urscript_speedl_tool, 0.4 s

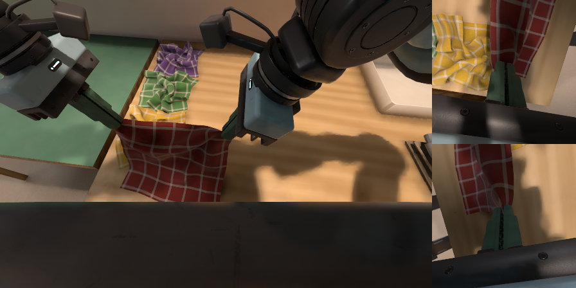R 24 245 157, -37 93 5, 13 -1 99, 2. L -186 240 177, 30 95 -5, -14 -1 -99, 2. Base. Head 0 62. Camera 1218, 0 88 47, 100 0 0

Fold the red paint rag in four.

speedl(in_tool([-0.051, 0.050, -0.162, 0.03, -0.02, -0.06]), a=5) # right
rq_move(252) # right
speedl(in_tool([0.114, -0.038, -0.101, 0.03, 0.03, -0.06]), a=5) # left
rq_move(253) # left
set_base([0.000, 0.000, 0.000])
set_head([0.00, 0.00])
